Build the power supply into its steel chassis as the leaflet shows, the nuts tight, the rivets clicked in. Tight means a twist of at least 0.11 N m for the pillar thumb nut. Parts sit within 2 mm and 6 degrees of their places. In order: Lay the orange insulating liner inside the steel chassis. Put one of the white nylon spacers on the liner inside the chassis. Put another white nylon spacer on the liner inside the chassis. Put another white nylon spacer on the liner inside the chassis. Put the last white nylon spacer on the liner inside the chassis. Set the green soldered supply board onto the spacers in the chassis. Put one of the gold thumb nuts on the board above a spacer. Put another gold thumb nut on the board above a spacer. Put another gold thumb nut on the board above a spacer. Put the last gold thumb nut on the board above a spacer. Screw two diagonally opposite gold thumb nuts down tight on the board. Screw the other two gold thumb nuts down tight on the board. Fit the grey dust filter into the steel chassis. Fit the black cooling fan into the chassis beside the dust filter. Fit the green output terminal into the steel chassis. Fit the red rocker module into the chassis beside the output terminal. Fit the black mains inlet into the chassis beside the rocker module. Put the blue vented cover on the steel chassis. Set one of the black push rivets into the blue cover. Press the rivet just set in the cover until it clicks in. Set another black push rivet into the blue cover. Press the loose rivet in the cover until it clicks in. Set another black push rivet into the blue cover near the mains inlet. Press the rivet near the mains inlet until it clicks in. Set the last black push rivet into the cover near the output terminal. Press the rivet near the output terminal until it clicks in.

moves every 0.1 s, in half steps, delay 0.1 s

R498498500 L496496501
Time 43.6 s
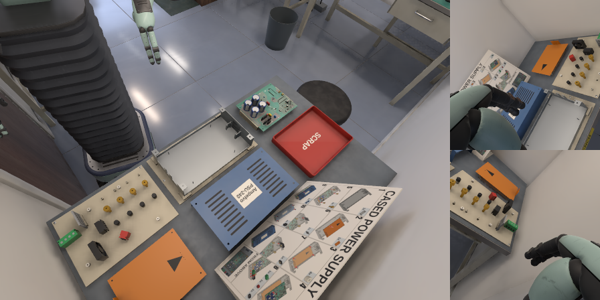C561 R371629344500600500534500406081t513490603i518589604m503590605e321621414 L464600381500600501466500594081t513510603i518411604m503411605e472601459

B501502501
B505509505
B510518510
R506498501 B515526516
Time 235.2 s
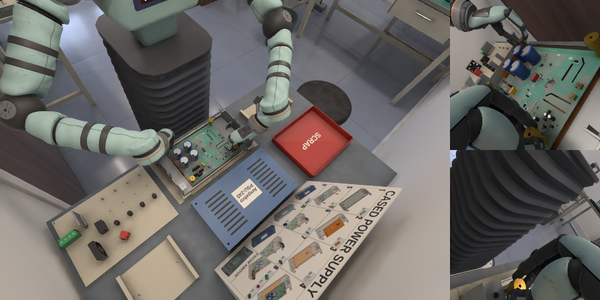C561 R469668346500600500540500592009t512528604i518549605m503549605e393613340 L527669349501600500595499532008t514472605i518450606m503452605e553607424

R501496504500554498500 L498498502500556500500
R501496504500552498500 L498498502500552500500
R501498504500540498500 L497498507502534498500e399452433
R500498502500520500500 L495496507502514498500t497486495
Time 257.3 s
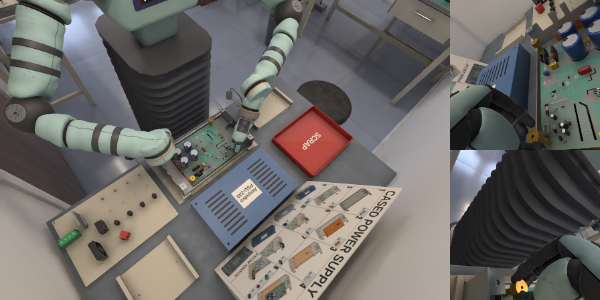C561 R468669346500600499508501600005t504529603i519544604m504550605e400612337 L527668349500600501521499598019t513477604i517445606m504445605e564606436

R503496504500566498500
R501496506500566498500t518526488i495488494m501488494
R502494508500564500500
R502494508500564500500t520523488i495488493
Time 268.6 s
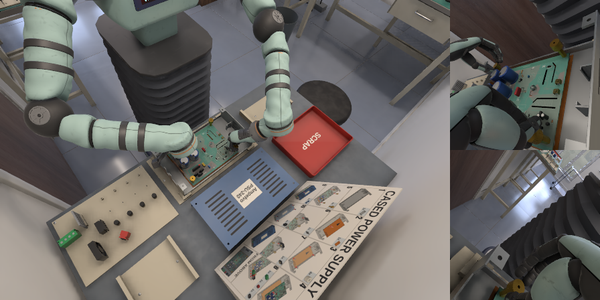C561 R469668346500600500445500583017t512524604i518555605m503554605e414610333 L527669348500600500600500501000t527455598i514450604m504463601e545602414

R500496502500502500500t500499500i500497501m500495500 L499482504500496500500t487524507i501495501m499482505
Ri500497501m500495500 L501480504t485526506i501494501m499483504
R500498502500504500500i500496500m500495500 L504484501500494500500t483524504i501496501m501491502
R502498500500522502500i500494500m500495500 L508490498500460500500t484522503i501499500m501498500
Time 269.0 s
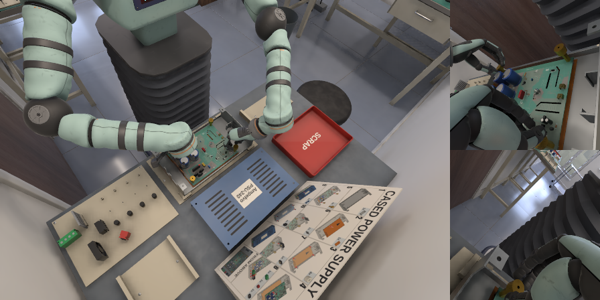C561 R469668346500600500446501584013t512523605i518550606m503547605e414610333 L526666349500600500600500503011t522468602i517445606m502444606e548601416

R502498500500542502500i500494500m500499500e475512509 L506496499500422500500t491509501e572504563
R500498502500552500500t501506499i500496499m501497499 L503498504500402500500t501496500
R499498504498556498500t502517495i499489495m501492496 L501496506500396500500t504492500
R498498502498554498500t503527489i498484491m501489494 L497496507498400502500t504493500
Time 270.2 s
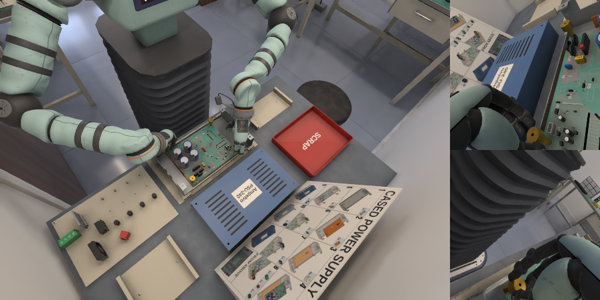C561 R469669346499600500551500586003t507530603i521544604m502546605e390614341 L527669349500600500494500600020t512477605i518445605m503444605e562610436

R505496503498558498500
R504496501498546500500t514525490i502482492 L504498501
R500494498500522500500
Rt517525489
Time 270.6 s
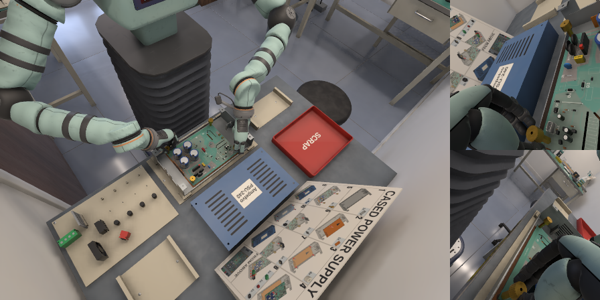C561 R469669347500600500581500559004t500529602i515545604m502546606e382616348 L528669349500600500493500600020t512477605i518445605m503444605e561611437

hold
hold
R498496502t509513496i499492496m501494497 L498498502t500494500i500505500m500505500
R498494502498498500500t500499500i500499500m500499500 L496498503500502498500
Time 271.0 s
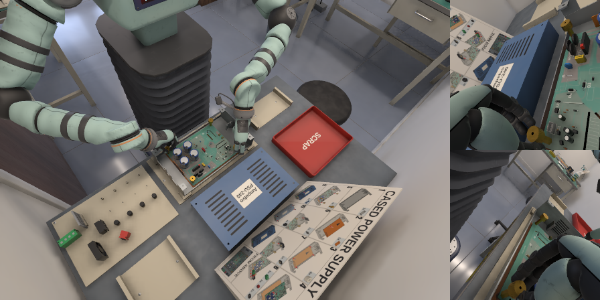C561 R469669346500600501582499557003t502530602i518545605m503547606e382616348 L528669349500600500493500600019t512476605i518445605m503445605e561611436

R498490502t500499500i500501500m500501500 Lt500494500i500505500m500505500
R498484500498498500500t500499500i500502500m500501500 L498496502500502500500t500497500i500502500m500505500
R500482500t501499500i500502500m500501499 Lt501499499i500501499m500505500
R500484502500490500500t500497500i500501499m500502499 L500498502498506500500m500505500
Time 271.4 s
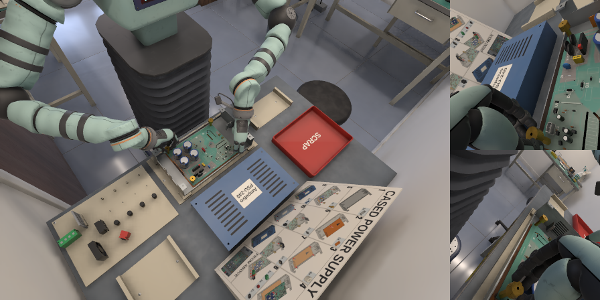C561 R469667346500600500582500558007t501529602i518548605m503549606e382614347 L527669349500600500495500600011t512473605i518448606m503451606e561610436

R498490502500450500500t504494501i500507500m500507499 L500498502498528500500m500506499
R498496502500410500500t508496502e567492458 L498498502500550500500t501486496i499508498m500503498
R502496502500390500500t509497502 L498498502502560500500t502476491i499515495m500505496
R502496502500382500500t507499501m501501500 L500496502500564500500t502476491i499515495
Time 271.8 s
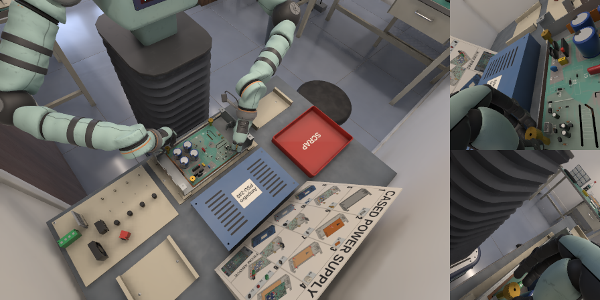C561 R469666346500600500547500588018t506524603i518554605m503555605e388613342 L527669349501600500521500598009t513472605i518449605m503454605e564606436

R500496502500380502500t504500501 L500496500500564500500t502476490i499515494m501505497e502472477
R498498500498382502500t503500500 L500496498500564500500t500474489i499517493m501506498
R500508500498382500500 L500496498500564500500t498472487i499520491m501506497
R500516500500390500500t501500500 L498496500498566500500t496471486i500521491
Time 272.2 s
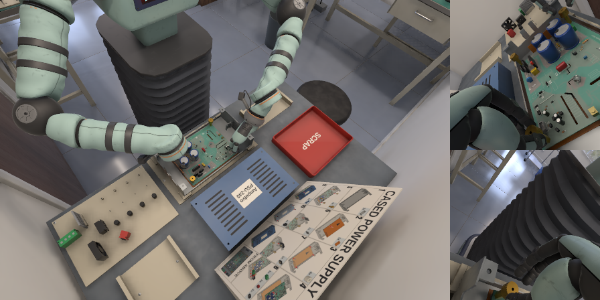C561 R469667346501600500450501587019t512523604i518555605m504555605e413609332 L528669349501600500569499573004t520470604i518449605m503457604e563601430

R500510500500430502500 L496496501498566500500t494472486m500503498
L494496501500566500500t492473486
R498498502 L494496499502566500500t490475487i500524489
L494496499500568500500
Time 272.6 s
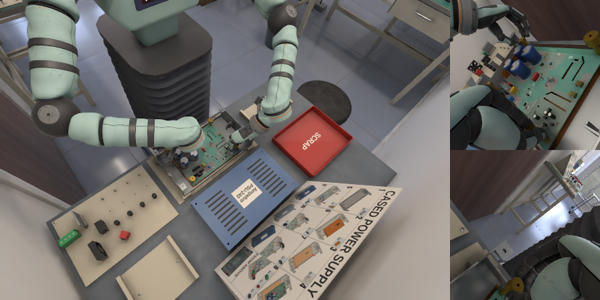C561 R469668346500600500426500568018t513524604i518555605m504555605e419608332 L528669349500600500595500531000t523466603i514447606m503460602e554603422

Rt499499501 L494496501500568498500t494476488i502521491m501502499
L492496502500562498500t493477488i498522491m501502499
Rt499499501 L493494504500538498500
Rt499498500 L493494506502514498500t491484492i492516493m500501500
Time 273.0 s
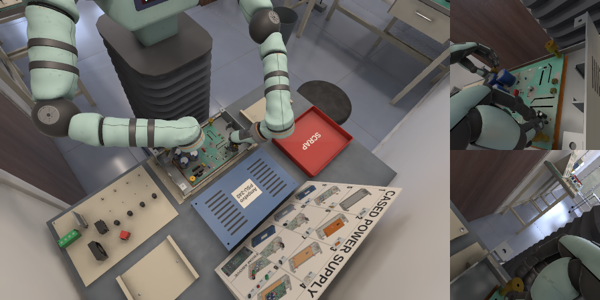C561 R469668346500600500426500568018t513524605i518555605m504555605e419608332 L527669348499600499600501492000t527456599i523452605m504463601e542601412

Li494519491
hold
R502494500 Lt493491495
R512472487500498500500e513488495 L497494505500498500500t492498499i498514494m500494502
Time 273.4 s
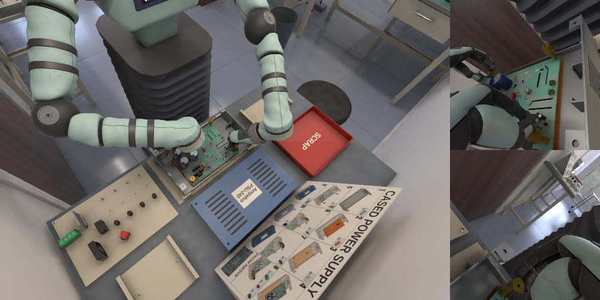C561 R469668346500600500426500568019t513523604i518555605m504555605e419608332 L527669348500600500599500488000t525450597i518450606m504465600e538600410

R527452472500496500500 L501494506t492515505i500502498m499488503
R547464450500496500500t499499500 L503490505500498500500t490525507i501494500m499484504
R561488430500494500500 L505486505t490526507i501492501m500486503
R570496423498494500500t500501500e584476503 L507482505500498500500t488529507m500489502
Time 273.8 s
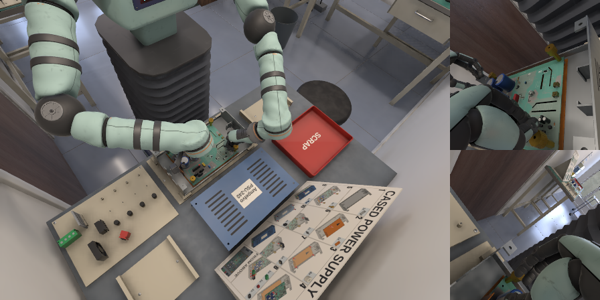C561 R476662337500600501425499566020t512522604i518555605m504555605e425604330 L525668348499600500599500489000t523455598i517450604m503453603e538600410

R568498423498494498500e590480512 L509484502500490500500t486530506
R556506436498494498500 L506492501500456500500t488525503m500497501
R538514456 L503494504500418498500t495509501e595514577
R519522482 L500496510500400500500t502496500
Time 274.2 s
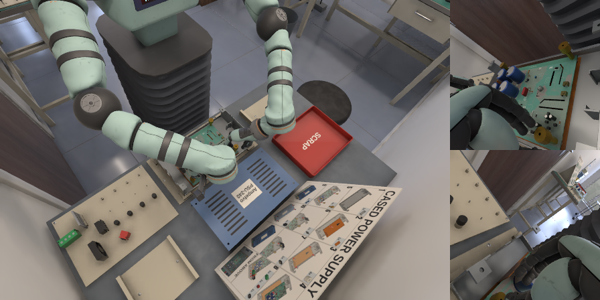C561 R490664319500600501422499563019t512523604i518555605m504555605e447600334 L527666347501600500597499523030t508487605i518445605m503445605e553601420

R504526499498498498500 L500496510500396502500t504491500
R496518503 L499496506498400500500t504492500
L497496505498408500500
L493504506499412504500e510522531
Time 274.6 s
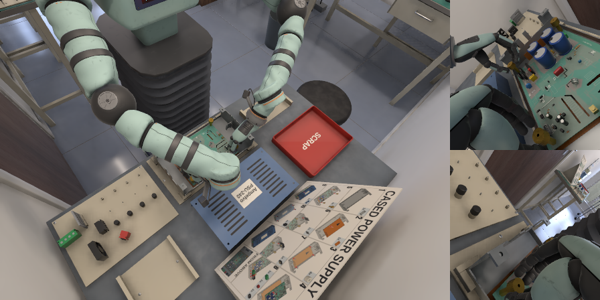C561 R491668319500600500422500562019t512523604i518555605m504555605e450603337 L528666349502600501555499583021t512478605i518445605m503445605e566597431

L495516505499406504500e481580538
L502514502498420500500e471576528
L504504501498460498500
hold
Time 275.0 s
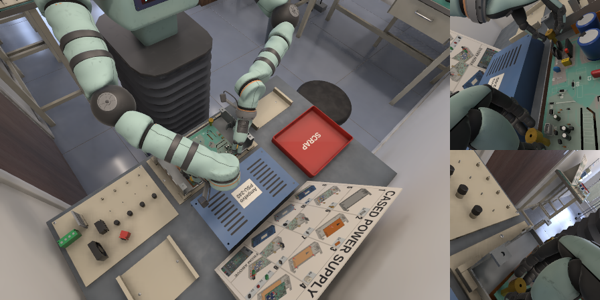C561 R491669319500600500422500562019t512523604i518555605m504555605e449603337 L527669349500600500508500600020t513477605i518445605m503445605e563608436

L500498502500498500500
hold
L498498502
L498498502
hold
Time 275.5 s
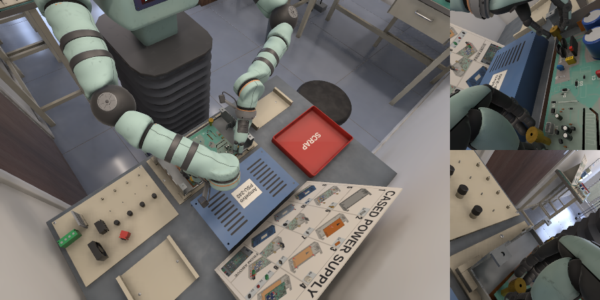C561 R491669319500600500421500562019t512523604i518555605m504555605e450603337 L527669349500600500506500600020t513477605i518445605m503445605e562610437

hold
R498496500
hold
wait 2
R499494504t500505500i500496500m500495500 L487472517500488500500
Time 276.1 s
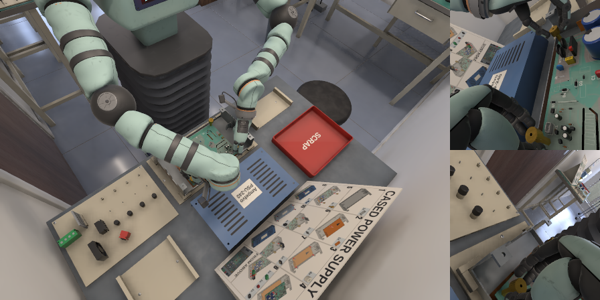C561 R491668319500600500422500562019t512523604i518555605m504555605e450603337 L527669349500600500506500600020t513477605i518445605m503445605e562610437

R499494506498502500500 L472452534502472500500
Rt500505500i500496500m500495500 L452464555502454500500
R498496502500502500500t501500500i500496500m500495500 L437488572500436500500
Ri499500500m500495500 L432496577500428500500
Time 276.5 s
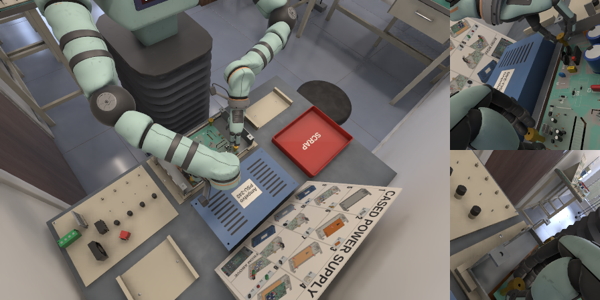C561 R491668319500600499422500563012t513526605i518552605m504551605e449603337 L521663356500600501486499599020t513477605i518445605m503445605e561613440

R498496502500510500500m500497500 L432498577502430500500
R496496503500548500500t500507498i499497499m500499499 L444504564502440498500
R496498503500590500500t500513497i500493498m500499498 L457512550500454498500e415560521
R498498502500610500500t501514496m500498498 L475524528500474498500e454528513
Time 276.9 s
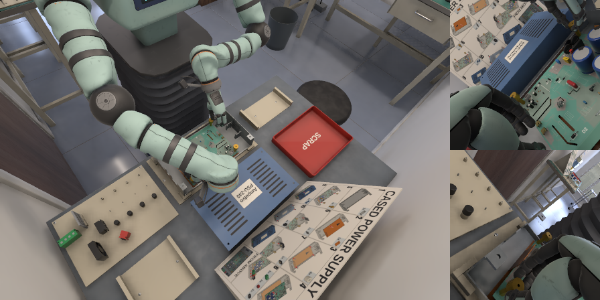C561 R491668319500600499441500581011t512526605i517551605m504548606e446603335 L507663373500600500437500577020t513477605i518445605m503445605e539634447

R498496502500616500500t503514496i500494498 L490530510e489506504
R496496503500618498500t504515496i499493498m500497499 L497520505e502498500
R497498505500618498500t504515495m500496498 Le502500498
R497496505502618498500
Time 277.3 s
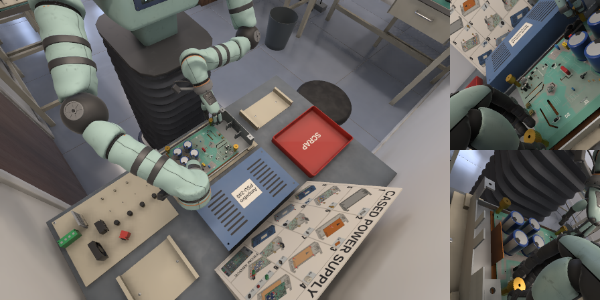C561 R491668319499600499524501597009t511528604i518550605m503549605e425607331 L505669375500600500431500572020t513477605i518445605m503445605e538635448

R499496504502618498500i500492497
R499498504500616500500
R499498504500616500500
R499498506500616498500
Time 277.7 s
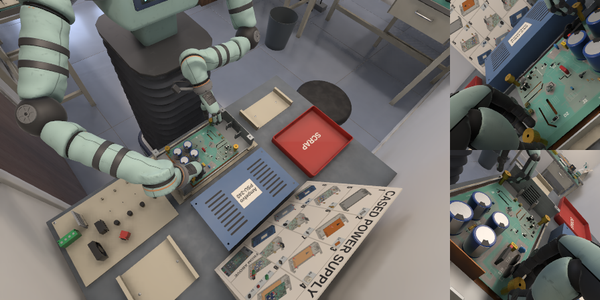C561 R491668319498600500585502552009t511528604i518550605m503549605e408609333 L505668375500600500431500573020t513477605i518445605m503445605e538636448

R500498508500612498500t505513496e454520524
R502498508500612498500e478552541
R503496505499610496500
R503494504497574496500
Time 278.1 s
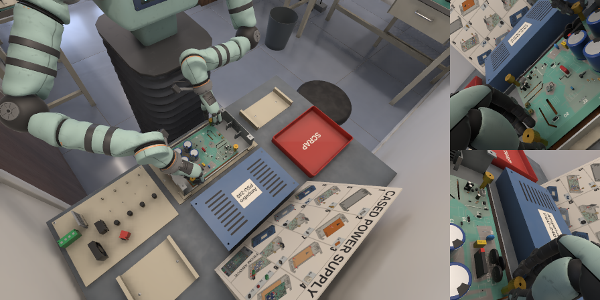C561 R491668319499600501591502459009t511529604i518551605m503549605e398617341 L505668375500600500431500573020t513477605i518445605m503445605e538635448

R501496504498530498500
hold
hold
Rt504511497i499492497m501497499 L502496502t500497500i500503500m500502500
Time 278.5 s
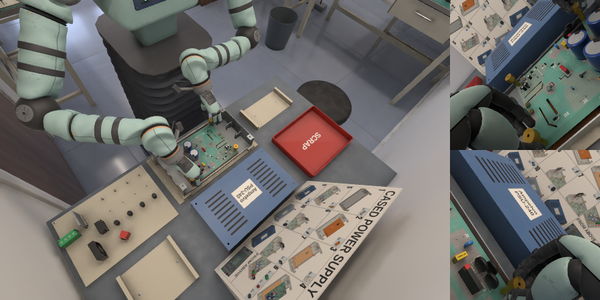C561 R491668319500600501579500439009t512528604i518551605m503548605e399620343 L505668375500600500431500573020t513477605i518445605m503445605e538635448

R503496505500490500500t502504499i500497499m500499500 L505496503t500494500i500505500m500505500
R501494506500450500500t500499500i500501500m500501500 Li500506500m500505500
R500492508500408502500t500499500m500501500 L501498504500502502500t500498500i500506500m500505500
R499492504500390500500t500498500i500502500m500502500 Lt500500499i500506500m500505500
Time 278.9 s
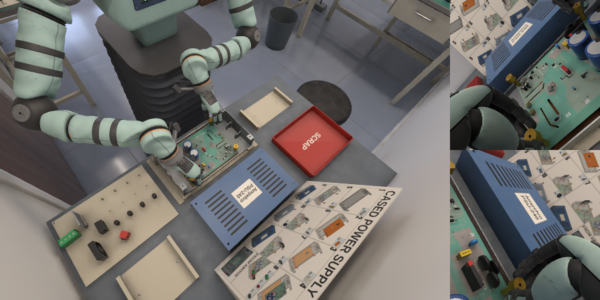C561 R491668320499600501593501462011t512527604i518552605m503550605e398612337 L505668375500600500431500573013t513474605i518449606m503449605e539635448

R500494500500386500500t500497500i500503500m500501499e532458467 L500498502500510500500i500501499m500505499
R500494500500386500500t500496500i500504500m500502499 L500498502500548500500t500493498i500504498m500501499
R501492504502384498500t500497500 L499496504500588500500t501487497i500506497m500501498
R501494504502384498500i500501500m500502500 L499496504498608500500t501483496i499509497m500502499e622394486
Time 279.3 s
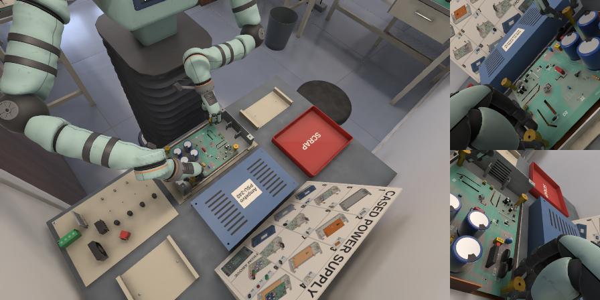C561 R491668319498600500594502535016t512525604i518554605m503552605e404606332 L505668375500600501444500583012t513475605i518451606m503452605e545631447

R501496504502384500500m500502500 L501496504498616500500t501484495i499510496m500504498
R501496504500384502500t501500500 L503496504500616502500t500486495i499510497
R498496502498388502500i499500500 L502496502500612502500m501505498
R498496502498406502500 L502494502500592502500t498487496
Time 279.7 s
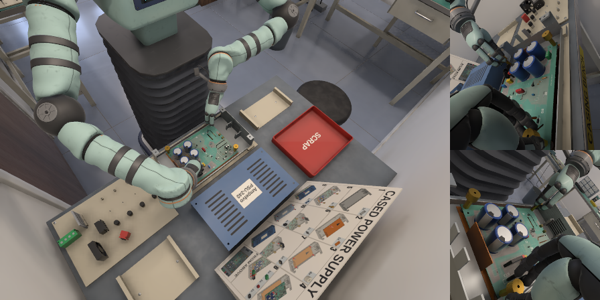C561 R491667319500600500523500597019t512523604i518555605m503555605e431604331 L505669376501600501535499593007t515471604i518452605m503451605e570602441

R498496502498428502500m501501501 L500494500500570502500
R498496502498438502500 L498496500500562500500e486388419
R496496503498442500500 L498496502500558500500e462376404
R496498503498452500500 L504496497500546498500
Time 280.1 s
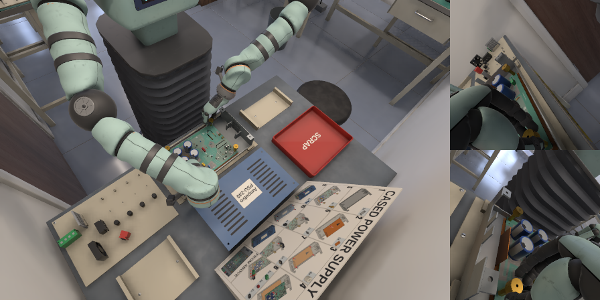C561 R491667319500600500473500596020t512523604i517555605m503555605e441602333 L505669376500600501576499565008t513472605i518453605m504450605e570585430

R498500502498462502500 L503494495498536498500i499506497m500506497
R500498502500466502500 L502494498498534500500
R502500502500466500500 L504496497500534500500
R502500502498466500500 L502496498500534500500
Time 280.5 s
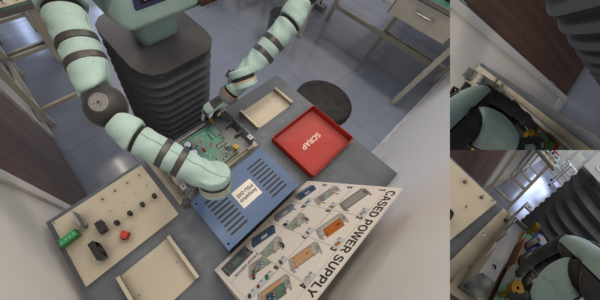C561 R491668319500600500441500581020t512523604i517555605m504556606e448602335 L506669376500600500593500536008t515471605i518452605m503451605e567583426

R498500500498466500500 L500496498500536500500t497488495i500510496
R496500501500474500500 L500496498500554500500
R498498500500488500500 L500496498500586498500e461530467
L500496498500606498500
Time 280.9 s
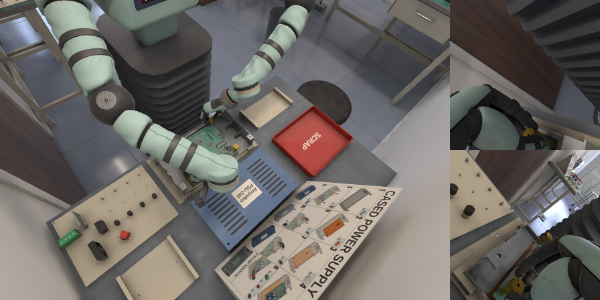C561 R491668319500600500425500566020t512523604i517555605m504556606e450602336 L506669376500600500600500499007t515470604i519452605m503450605e563590424

R498498502500500500500 L498496498500614500500t496488496e428512435
L498496498500590500500
R496496501 L496496499500544500500
hold
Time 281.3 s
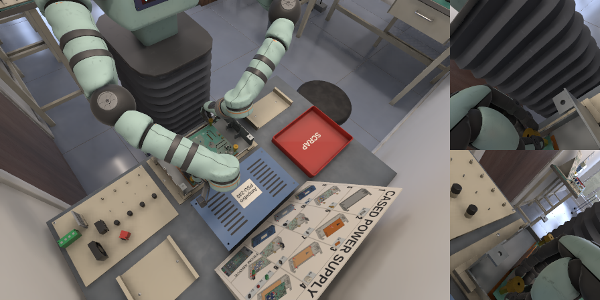C561 R491668319500600500425500566020t512523604i517555605m504556606e449602336 L506669376500600500575500434007t514471604i519453605m503450605e552592414

Li498508498
hold
Rt500505500i500495500m500494500 Lt498494498i499504499m501503499
Lt501500500i501500499m500501500
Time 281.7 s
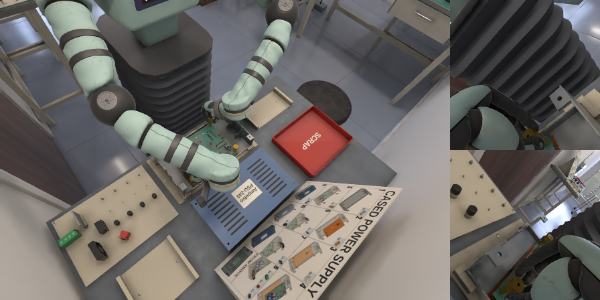C561 R491668319500600500425500566020t512523604i517555605m504556606e449602336 L506668376500600500574500433007t514471604i518453606m503450605e552592414

R496498503500502500500t500505500i500495500m500494500 L496494499500472498500t500501500i501499499m500499500
Rt501500500i500496500m500494500 L496492501500428498500t500501500i501498500m500498500
R496496503500502500500i501500500m500494500 L498492500500398500500t499502500i500498500m500497500e564488554
Rt501504499i500498499m500499499 L498494502500386502500t499502500i500498500m500497500e562476555
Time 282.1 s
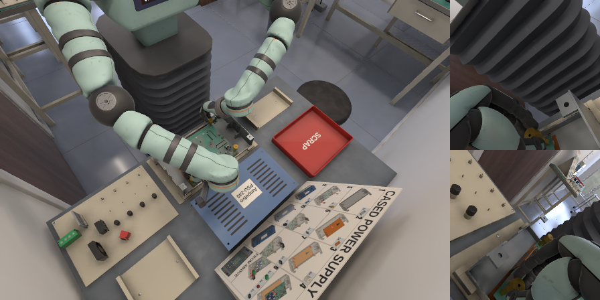C561 R491668319500600500426500567012t512526605i517551606m504549606e449602336 L506668376501600500589499454011t515473605i520450605m503449605e557591418

R498496502500508500500t501510497i500495498m500499498 L498494502500402502500t500503500i500497499m500497500
R498498502500522500500t501511497m500499498 L498494502498436502500
R498498500500530500500t500509498 L498496500498458502500
R496496503500534500500t501509497m500498499 L496498501500464502500
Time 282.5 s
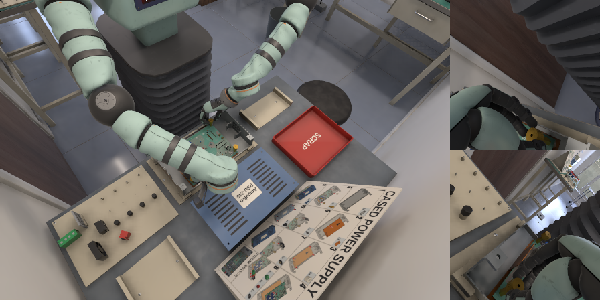C561 R491668319500600500434500575010t512527604i518550605m504548605e448602336 L506667376501600500597500525018t514476605i520447605m503445605e568584426

R497496505500534498500t502510497i499494498m500497499 L496498503500466500500t499500500i499499501
R496496503500532498500t502511497 L498498502500466498500
R496496503500532500500t502513496i499493498m500497499 L497498505500466500500e481448469
R499496504500540500500t502515495i499492497m500496498 L493496507502462502500t499500500i499499500
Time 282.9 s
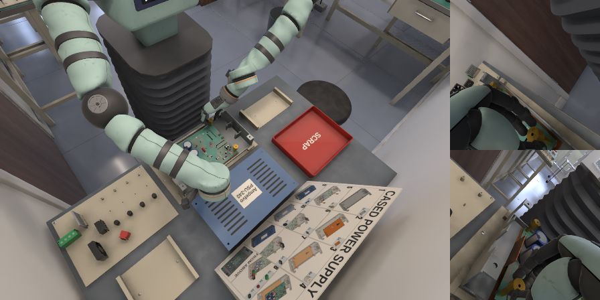C561 R491668319500600500455500589009t512527604i518549605m503548605e444603334 L506668375501600500587499550019t514477605i519446606m503445605e565573421

R499496504500548500500 L493496507500454502500m500499500
R499496504500550500500t503514496 L502496502498448500500
R499496504500550500500 L504496501498448500500
R499496504500562500500 L500498502500436500500
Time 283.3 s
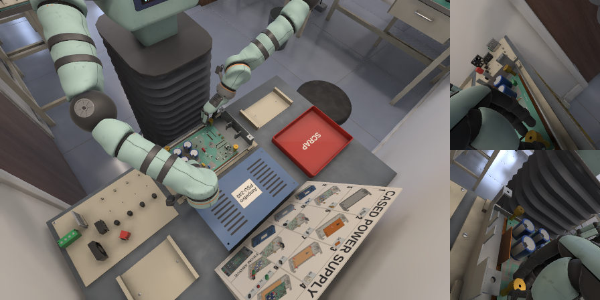C561 R491668319499600500489500599009t511527604i517549605m503548605e436604332 L505667376500600501564499577020t513477605i518445605m503444605e571592436

R499498504500588498500 L498500500500410500500
R497498505500608498500e396512492 L498498500500392498500e452610534
R497496505500614500500 L500496500500384498500
R499498504500614500500 L500500500498384500500
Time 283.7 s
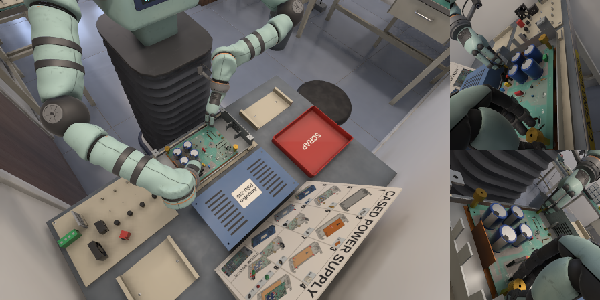C561 R491668319499600499556501583009t511527604i517549605m503548605e416606331 L506667375500600501500499600020t513477605i518445605m503444605e562615444

R498498502500614498500 L498504502500384498500
R498498502500614498500 L499504504502406498500e385586505
R499498506500612498500e445514519 L497500505500454498500
R502498508500608498500e465552540 L496500503500488498500
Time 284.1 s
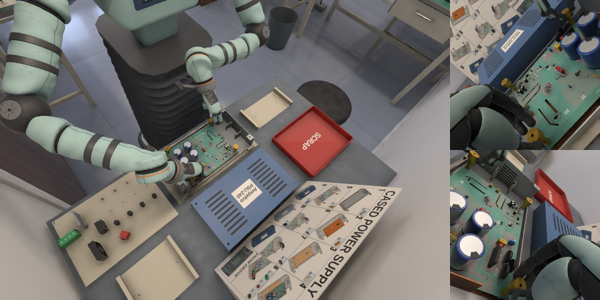C561 R491668319498600500598502521008t511528604i517550605m503549605e402605332 L506668375499600500435499576020t513477605i518445605m503444605e543632446

R503498505500612498500e488576553
R503496504498598498500
R500496502498554498500
R500496502
